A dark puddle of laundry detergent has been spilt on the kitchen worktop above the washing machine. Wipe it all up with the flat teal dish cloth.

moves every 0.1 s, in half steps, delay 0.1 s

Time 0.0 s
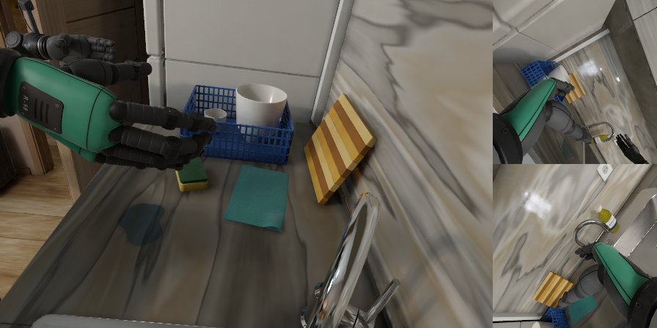C533 R483536329566516573569525432096t515488623i521606624m504606625r487607622l472604602e417595271 L407555447564482425423492436096t515512623i521394624m504394625r487393622l472396602e302617431

hold
L500496500
R500502500e494500501 L500492500e485486512
Re488498500 L498484498e476472519
Re480496499 L498478498e474462517
Re476494499 L498472498e477458513
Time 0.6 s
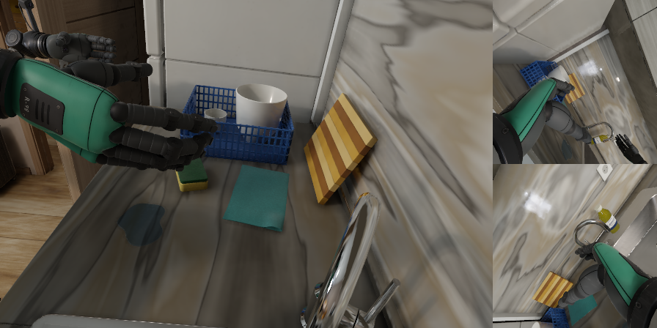C533 R483536329566516573569525432096t515488623i521606624m504606625r487607622l472604602e416595271 L407554447564482425423492436096t515512623i521394624m504394625r487393622l472396602e300614433

R500502500e470492500 L498468500e479452513
Re466490498 L500464500e481448510
Re462486499 L500460500e483444508
R500500500e460484499 L500458500e483442508
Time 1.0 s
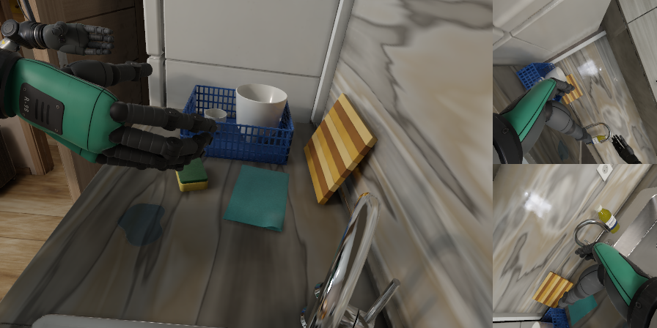C533 R483536329566516573569525432096t515488623i521606624m504606625r487607622l472604602e410593271 L407547447564482425423492436096t515512623i521394624m504394625r487393622l472396602e296605436

Re458482499 L500456500e485440508
R502502500e457480497 L500456500e487442508
Re457480497 L500456500e487442506
Re458478499 L500458502e489444505
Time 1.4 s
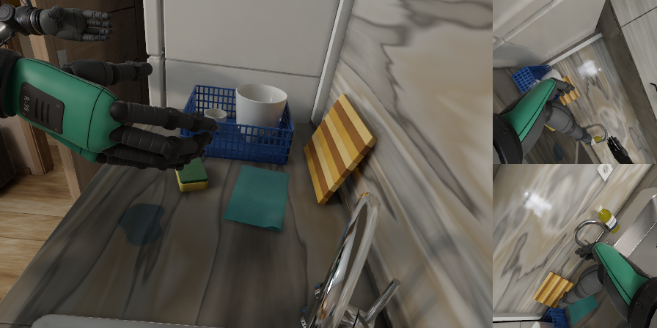C533 R483536329566516573569525432096t515488623i521606624m504606625r487607622l472604602e402590271 L407538447564482425423492436096t515512623i521394624m504394625r487393622l472396602e293593438

Re458476499 L500460502e488444503
R500500500e460474499 L500464500e490448501
R500498500e466476498 L500470500e490454503
Re474480499 L500474500e491462505
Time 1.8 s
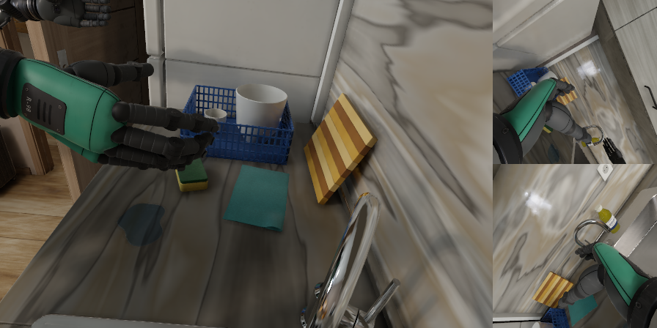C533 R483536329566516573569525432096t515488623i521606624m504606625r487607622l472604602e394585271 L407530447564482425423492436096t515512623i521394624m504394625r487393622l472396602e291582439

Re482486498 L500480500e493470505
L500484500e495478507
Le495484507
L500496502
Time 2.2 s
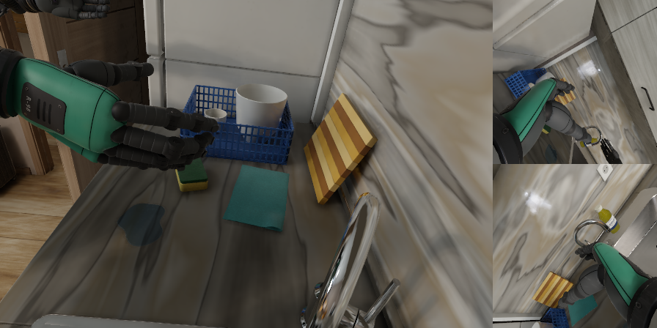C533 R483536329566516573569525432096t515488623i521606624m504606625r487607622l472604602e389582271 L407526447564482425423492436096t515512623i521394624m504394625r487393622l472396602e289576440

hold
L500498500
hold
hold
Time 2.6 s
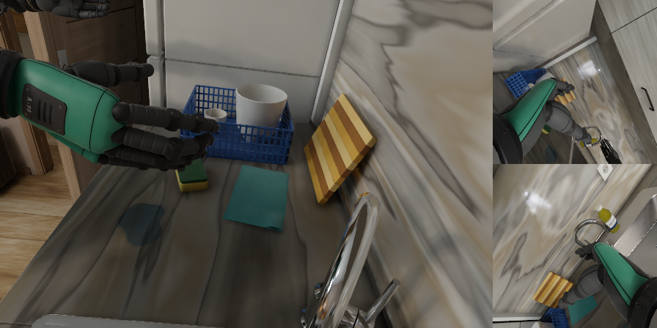C533 R483537329566516573569525432096t515488623i521606624m504606625r487607622l472604602e389582271 L407525447564482425423492436096t515512623i521394624m504394625r487393622l472396602e288575440

Rm500499500
Ri498500500m500485500r500492501l500499501
Ri496500500m500453485r500462496l502480507
Ri495500500m501445465r502437471l505448498
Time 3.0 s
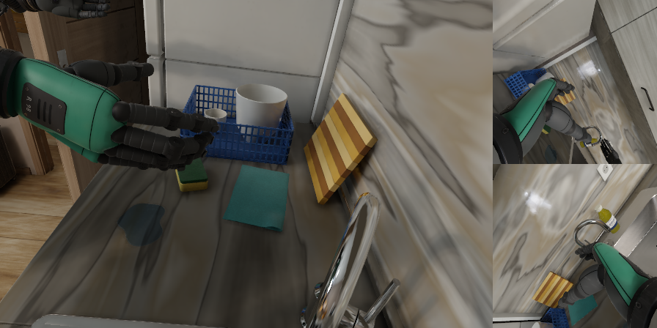C533 R483536329566516573569525432096t515488623i521606624m504602625r487605622l472604602e389582271 L407525447564482425423492436096t515512623i521394624m504394625r487393622l472396602e289575440

Rm502459453r502447450l507438471
Ri498500500m502483465r502475452l505460452
Rr501496474l502487464
Rl500500483
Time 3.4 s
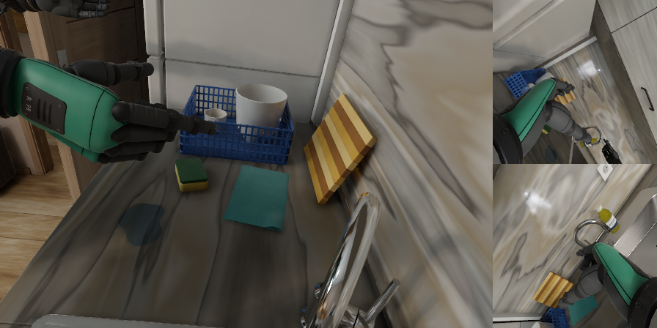C533 R483536329566516573569525432072t515488623i516604624m506545580r489540576l479538578e389582271 L407525447564482425423492436096t515512623i521394624m504394625r487393622l472396602e289575440

Rr500500498
R506504513498500502500t500505501i500495501m500500499r500500498l500501497
R518514534493502505500t500511501i500489501
R534526558485502510500t500508501i500492501
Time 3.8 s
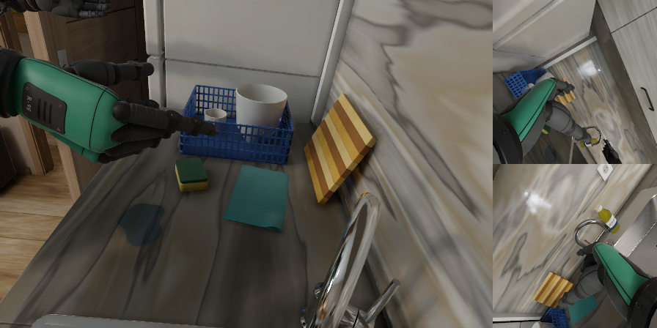C533 R484537330566517573569525432070t515489623i515604624m506543575r490540567l478538561e390582271 L407525447564482425423492436096t515512623i521394624m504394625r487393622l472396602e289575440

R547536581479504513500t500506500i500494500e589464517
R554542594478504515500t500501500l501500500e601454530
R555544596476504515500t500509501i500490501m500500499r500500499l501500499
R554546594476504517500t500503500i500498500m499500500r500501500l501500500
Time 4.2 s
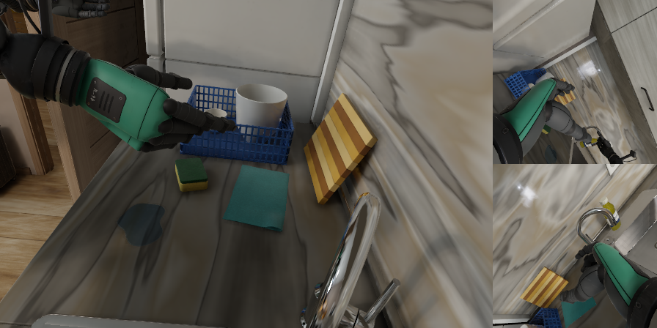C533 R492544344566530569566522428055t515498624i516594625m506544574r490540566l478539560e406575274 L407525447564482425423492436096t515512623i521394624m504394625r487393622l472396602e288575440

R552548592476504517500t500508501i500493501m500500499l500500499
R552552592476502517500t500499500i500503500m500500501r500500501l500500501
R550558590476502517500
R548566589476502517500
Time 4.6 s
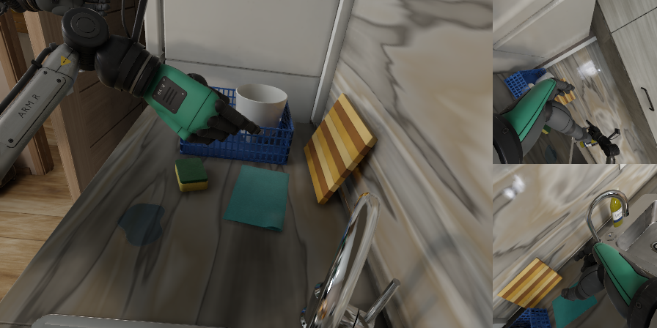C533 R503555363563548561562516423046t515505625i516588626m506544574r490541566l479539559e421570289 L407525447564482425423492436096t515512623i521394624m504394625r487393622l472396602e288575440

R545572585476502517500
R542580579476502517500l500500499e518482596
R538586576476502517500e512478595
R535592570476502517500e506476596
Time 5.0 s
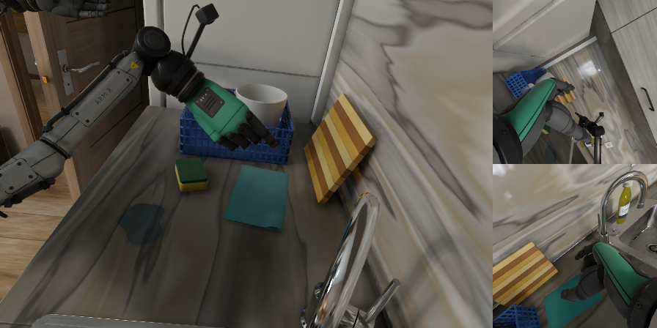C533 R512570379557565550558510419050t515502625i515591626m506544575r490540567l479539560e427567309 L407525447564482425423492436096t515512623i521394624m504394625r487393622l472396602e288575440

R533596566478502517500e501472603
R528590559480502515500e496468597
R520578550483502512500
R512554533489502507500
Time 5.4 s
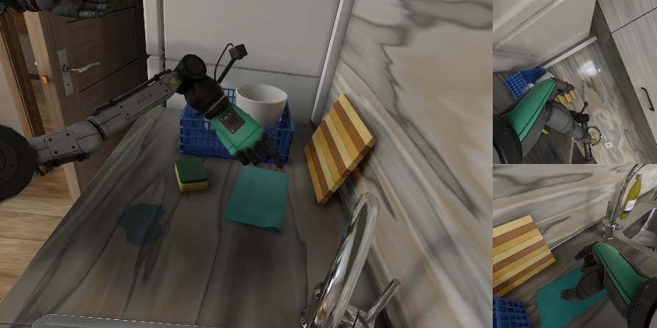C533 R519589391550578537556503417050t515502625i515591626m506544575r490540567l478539559e428561328 L407525447564482425423492436096t515512623i521394624m504394625r487393622l472396602e288575440

R504526518495500505500
hold
hold
hold
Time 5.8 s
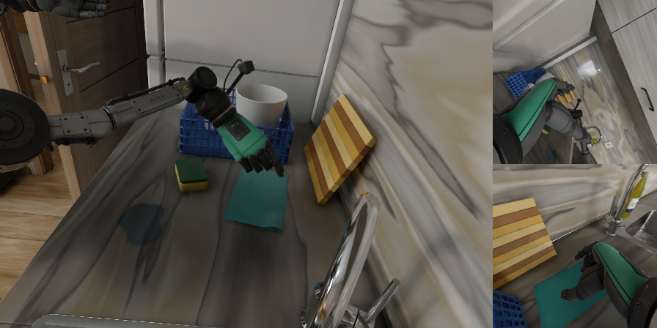C533 R521596395548582532556500417050t515502625i515591626m506544575r490540567l478539559e427557337 L407525447564482425423492436096t515512623i521394624m504394625r487393622l472396602e289575440

hold
hold
R498522498
R496542497
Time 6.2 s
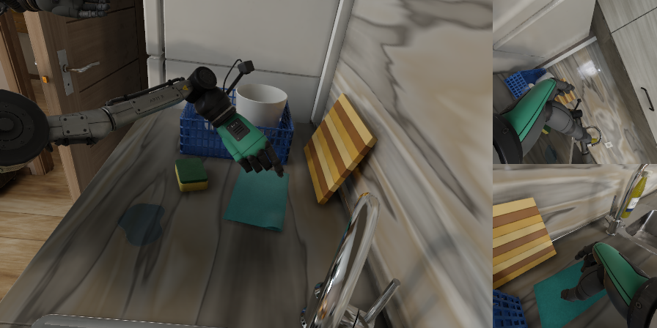C533 R521596395548582532556500417050t515502625i515591626m506544575r490540567l478539559e427557337 L407525447564482425423492436096t515512623i521394624m504394625r487393622l472396602e288575440

R493556495
R496554499
R498550498
R498538500
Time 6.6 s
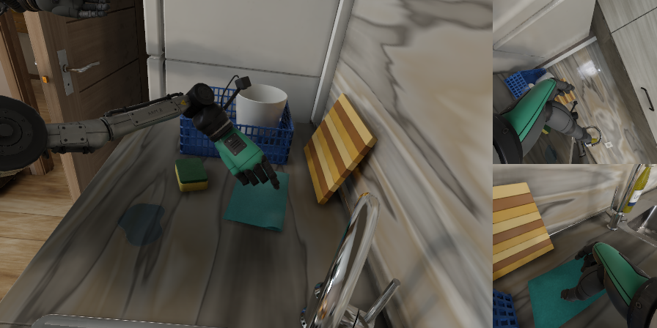C533 R520605394547582532556500417050t515502625i515591626m506544575r490540567l478539559e425559338 L407525447564482425423492436096t515512623i521394624m504394625r487393622l472396602e289575440

R500530500
R500524500
R500514500
hold
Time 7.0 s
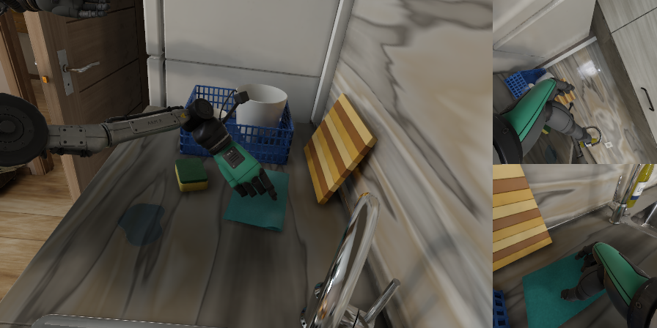C533 R520612394547582532556500417050t515502625i515591626m506544575r490540567l478539559e424559340 L407525447564482425423492436096t515512623i521394624m504394625r487393622l472396602e289575440

hold
hold
R500506498
R500512498
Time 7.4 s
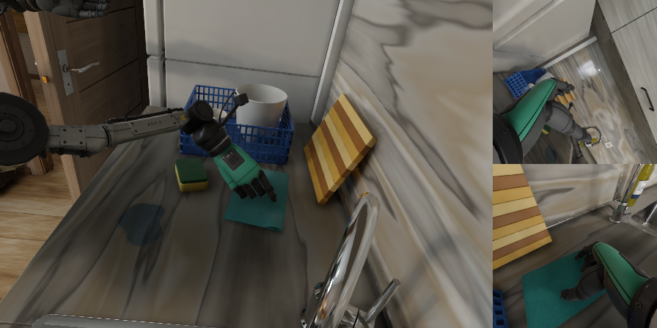C533 R520613394547582532556500417050t515502625i515591626m506544575r490540567l478539559e424559340 L407525447564482425423492436096t515512623i521394624m504394625r487393622l472396602e289575440

hold
hold
hold
R500500500
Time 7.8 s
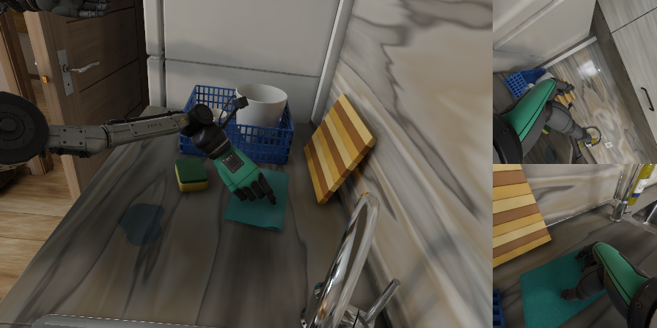C533 R520615394547582532556500417050t515502625i515591626m506544575r490540567l478539559e424559341 L407525447564482425423492436096t515512623i521394624m504394625r487393622l472396602e289575440

hold
hold
hold
R500502500500502500500
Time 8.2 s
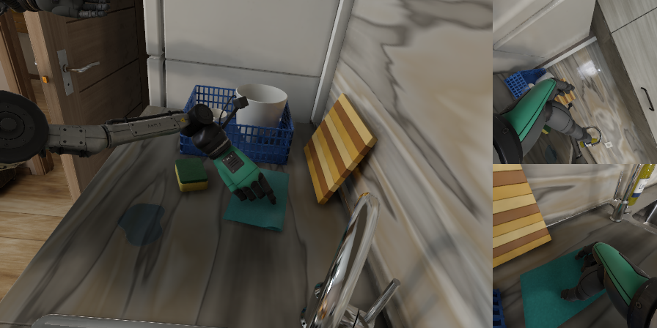C533 R520615394547582532556500417050t515502625i515591626m506544575r490540567l478539559e424559341 L407525447564482425423492436096t515512623i521394624m504394625r487393622l472396602e289575440

R500504500
hold
hold
hold
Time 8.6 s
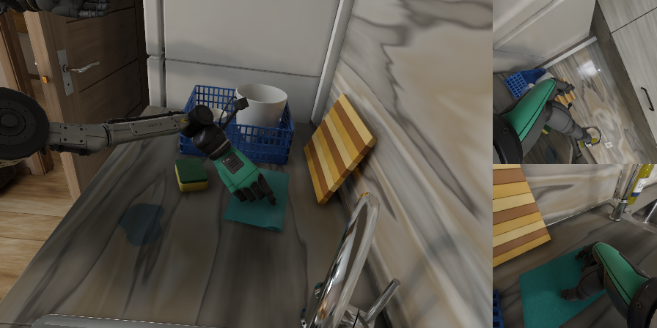C533 R520615394548582532555500417050t515502625i515591626m506544575r490540567l478539559e423558342 L407525447564482425423492436096t515512623i521394624m504394625r487393622l472396602e289575440

Rt500503500i500497500
hold
Ri500497500
Rt500502500i500497500
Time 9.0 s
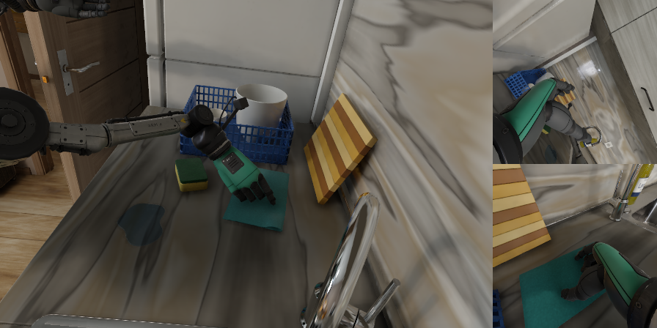C533 R520615394548582532555500417047t515504625i516589626m506544575r490540567l478539559e423558342 L407525447564482425423492436096t515512623i521394624m504394625r487393622l472396602e289575440

Rt500502500i500497500
Rt500502500i500497500
Rt500502500i500496500
Rt499502500i499496500
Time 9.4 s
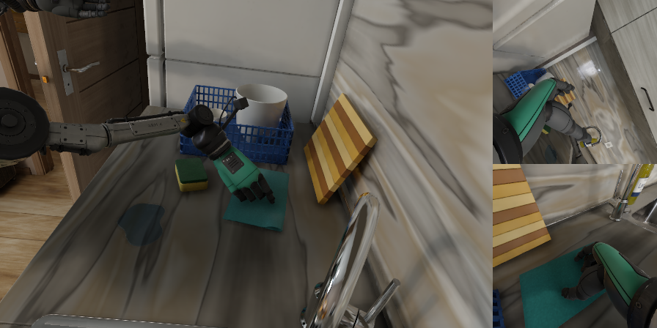C533 R520615394548582532555500417044t515506625i516586626m506544575r490540567l478539559e423558342 L407525447564482425423492436096t515512623i521394624m504394625r487393622l472396602e289575440

Rt499502500i499496500
Rt500502500i500496500
Ri500496500
Rt500502500i500495500
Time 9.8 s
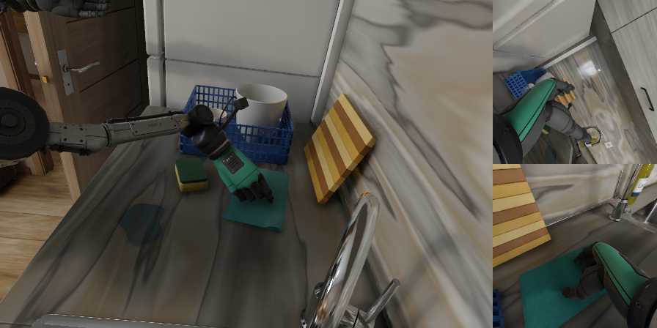C533 R520615394548582532555500417039t515508625i515581626m506544575r490540567l478539559e423558342 L407525447564482425423492436096t515512623i521394624m504394625r487393622l472396602e289575440

Rt500503500i500495500
Ri500494500
Rt500503500i500494500
Rt500504500i500493500
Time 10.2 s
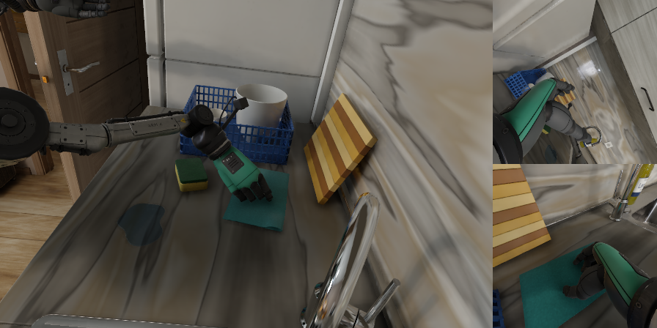C533 R520615394548582532555500417033t515511625i515575626m506544575r490540567l478539559e423558342 L407525447564482425423492436096t515512623i521394624m504394625r487393622l472396602e289575440

Ri500493500
Rt500505500i500493500
Rt500505500i500493500
Rt500506500i500493500
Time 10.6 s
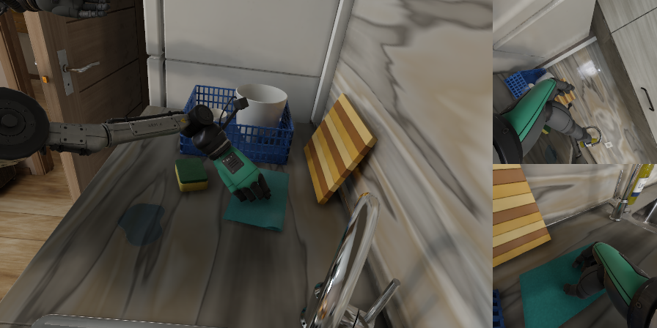C533 R520615394548582532555500417025t515515625i515567626m506543575r490540567l478539559e423558342 L407525447564482425423492436096t515512623i521394624m504394625r487393622l472396602e289575440

Rt500506500i501493500
Rt500506500i501493500
Rt500507499i501493499
Rt500507499i501493499
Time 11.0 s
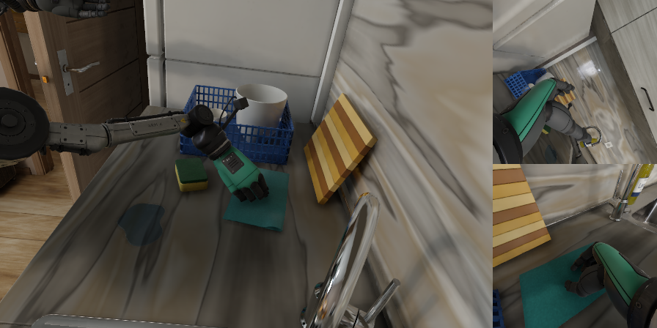C533 R520615394548582532555500417014t515522625i516558626m506544575r490540567l478539559e423558342 L407525447564482425423492436096t515512623i521394624m504394625r487393622l472396602e289575440

Rt500506500i501494499
Rt500504500i500497500
Rt500504500
Rt500505500i500499500
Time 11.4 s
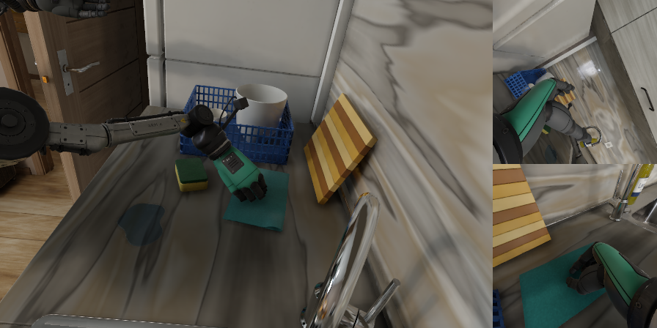C533 R520615394548582532555500417003t515530624i517551625m506544575r490540567l478539559e423558342 L407525447564482425423492436096t515512623i521394624m504394625r487393622l472396602e289575440

Rt500505500
Rt500505500
Rt500505500
Rt500505500
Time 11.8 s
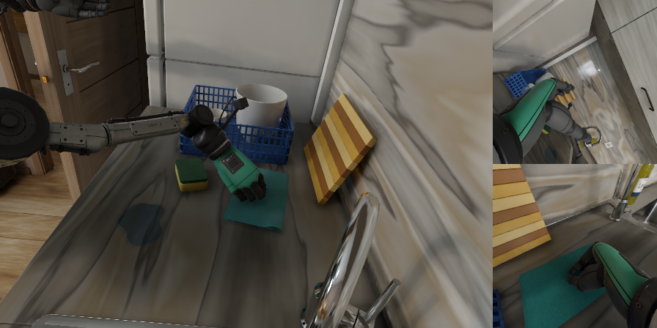C533 R520615394548582532555500417000t515535624i517551625m506544575r490540567l478539559e423558342 L407525447564482425423492436096t515512623i521394624m504394625r487393622l472396602e289575440

Rt500505500
Rt500506500
Rt500508497i501492497m500500499r500500499
R498496500t500505498i501494498m500500497r500500497l501500498
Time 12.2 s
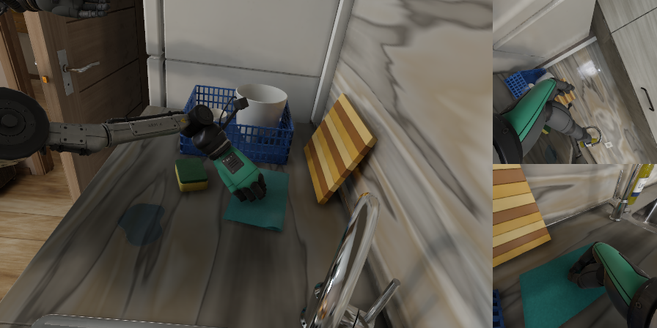C533 R520615394548582532555500417000t515539625i517552626m506544575r490540567l478539559e423558342 L407525447564482425423492436096t515512623i521394624m504394625r487393622l472396602e289575440

R498482500l501500497
R500466498m500500497r500500497
R500448498m500500497r500500497l500501498
R498438496i501496499m500500497r500501498
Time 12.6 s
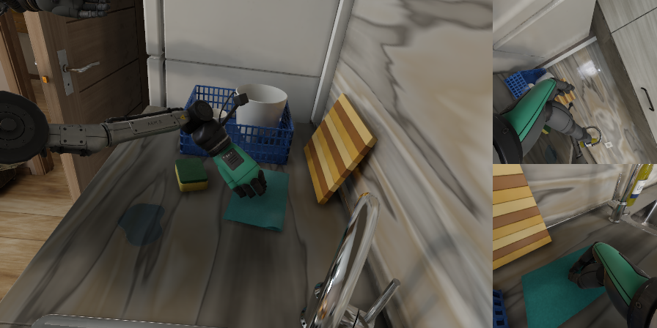C533 R520612394548582532555500417000t515540625i517551625m506544572r490540563l479539557e424559340 L407525447564482425423492436096t515512623i521394624m504394625r487393622l472396602e289575440

R492432497500498500500r500501498
R487432494l500500499
R480434488t500504498e512506464
R476438487
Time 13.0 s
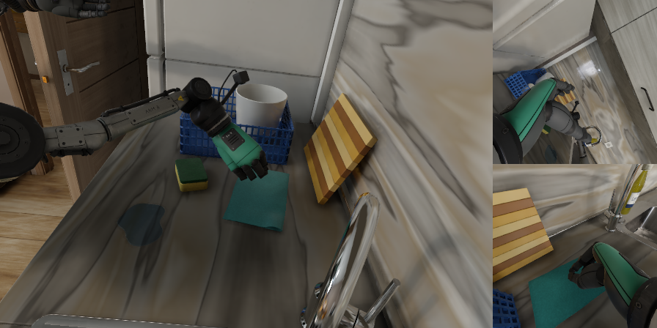C533 R518599393548582532556500417000t515540624i517551626m506544569r490541561l479540555e425561335 L407525447564482425423492436096t515512623i521394624m504394625r487393622l472396602e289575440

R474450487
R476464489
R487478494i500497499
hold
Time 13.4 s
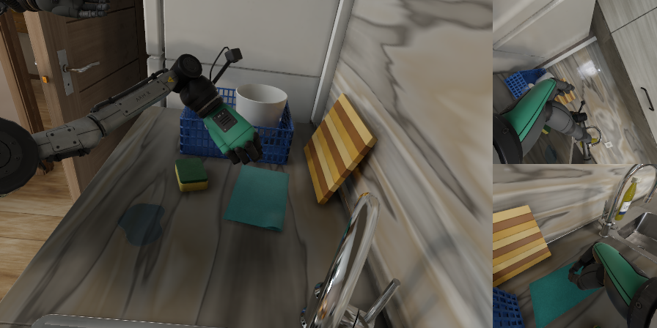C533 R514589391548582532556500417000t515539624i518550625m506544569r490541561l478540555e427562329 L407525447564482425423492436096t515512623i521394624m504394625r487393622l472396602e289575440

R500500500t500504499
hold
hold
R502506500t500500499i500501500
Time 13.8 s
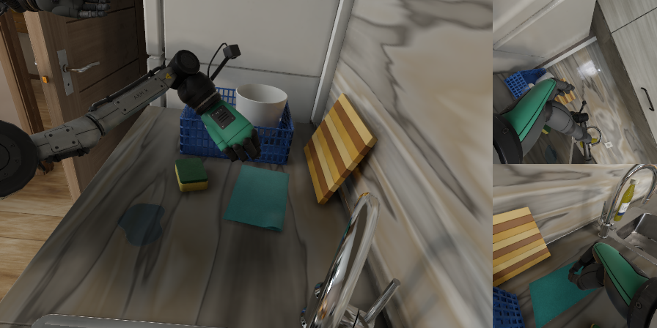C533 R513588391548582532556500417000t515539624i517550625m506544569r490541561l478540555e427562328 L407525447564482425423492436096t515512623i521394624m504394625r487393622l472396602e289575440

R504514501t500485502i498518503m500500502r500500502l500500502
R506520503t500467501i498539502m500500505
R507522505t500465500i498539501m500500505
R509522505i499527498r500500502l500500502
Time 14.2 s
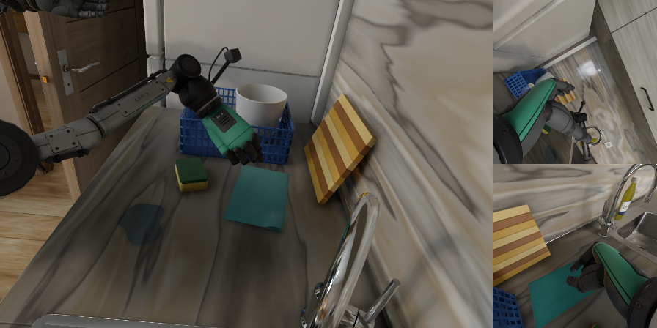C533 R514590391548582532556500417014t515525626i516564628m506543571r490541562l478540556e427562329 L407525447564482425423492436096t515512623i521394624m504394625r487393622l472396602e288575440

R508522503i500512497
R508520503i500509497r500500502
R506522503t501500500r500500502l501500501
R506522503i500503499
